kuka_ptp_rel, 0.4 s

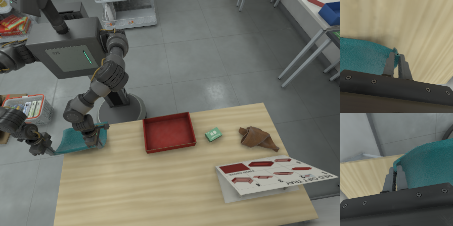R joints 110 23 -121 102 -60 -1 77, 587 -195 106, 26 0 -96, -96 0 -26, 5. L joints 109 5 -121 93 -60 3 87, 589 72 104, 26 0 -96, 96 0 26, 11. Torso joints 681. Base. Camera 904 444 995, -45 5 -89, 16 99 -2

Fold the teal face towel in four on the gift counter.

R: PTP_REL {A1 0.12, A2 0.13, A3 0.12, A4 0.64, A5 -0.18, A6 -0.18, A7 0.44}
R: GRIP(5.0)
L: PTP_REL {A1 0.17, A2 0.12, A3 0.18, A4 0.65, A5 -0.17, A6 -0.15, A7 0.45}
L: GRIP(5.6)
